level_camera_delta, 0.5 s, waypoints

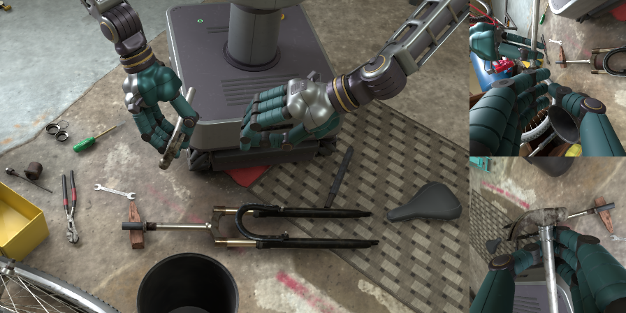R -81 1046 930, 41 86 -29, -87 47 16, 0, tips 0 -13 229, 37 1 233, 0 10 235, -37 -2 232. L 108 931 860, -74 67 9, 67 74 -7, 0, tips 0 15 232, 37 -7 234, 0 -10 235, -37 -8 234. Camera 1402, 5 76 65, 100 -7 0

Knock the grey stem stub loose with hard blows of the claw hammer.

R508488498507504519501t500511495i500493497m500489496r500497498 L440535460502503522500t500499499i500499500m500502499r500500500
